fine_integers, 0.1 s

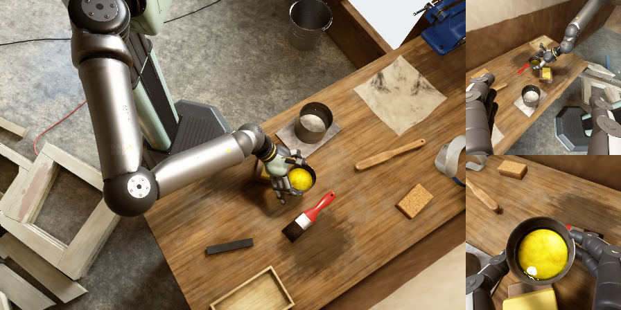R 575 -327 141, 69 -11 -72, -16 -99 -1, 77, tips 0 -51 145, 23 42 147, 0 44 147, -23 82 144. L 570 79 509, -7 -81 -58, -100 6 4, 126, tips 0 76 145, 23 -74 147, 0 -74 147, -23 -74 147. Camera 461 -633 1106, -9 32 -94, 97 24 -1
57545,-32653,14067,28526,-2325,11558,7749,0,-5117,14468,2303,4247,14655,0,4403,14655,-2303,8162,14386,56991,7935,50851,16044,-16608,7785,12610,0,7573,14486,2303,-7409,14653,0,-7409,14653,-2303,-7409,14653

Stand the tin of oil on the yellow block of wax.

52817,-30270,14293,28735,-2013,11577,6256,0,-3152,14324,2303,2625,14468,0,2884,14490,-2303,8130,14402,56964,7956,50869,16046,-16612,7805,12610,0,7573,14486,2303,-7409,14653,0,-7409,14653,-2303,-7409,14653
